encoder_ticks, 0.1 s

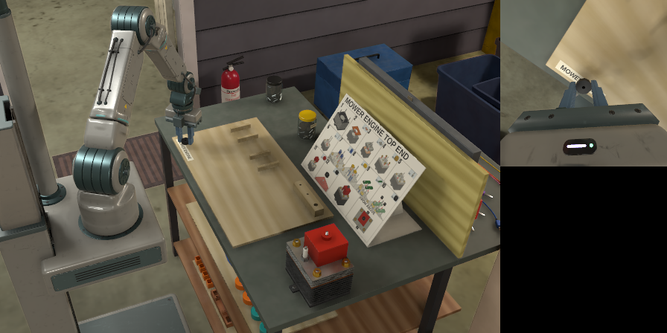R joints -57 46 -7 103 10 31 -3, 378 403 762, 0 0 -100, 72 -69 0, 29. Torso joints 479. Base. Camera -27 -1170 1926, 29 72 -62, 93 -38 0
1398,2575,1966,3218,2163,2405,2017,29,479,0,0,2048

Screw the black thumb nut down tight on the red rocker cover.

1448,2503,1977,3279,2135,2414,1945,19,479,0,0,2048
